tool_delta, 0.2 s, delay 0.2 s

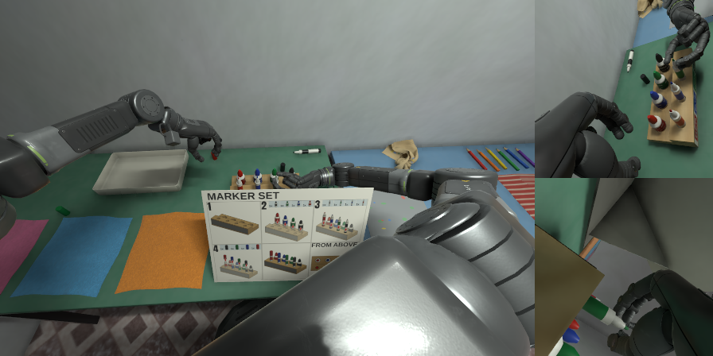R 34 556 428, -89 2 45, -45 1 -89, 21, tips 15 26 125, 24 62 125, 7 61 125, -10 43 56, -22 42 51. L -182 454 444, 0 100 0, -79 0 -62, 30, tips 15 -24 124, 24 -70 126, 7 -69 126, -10 -40 66, -21 -39 59. Base. Head -30 52. Camera 678, 0 79 61, 100 0 0

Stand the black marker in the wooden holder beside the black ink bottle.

R500500500500500500510t500498499i500507500m500508500r500499507l500498505 L500500500500500500501t500500500r500500500l500500500 B500500500
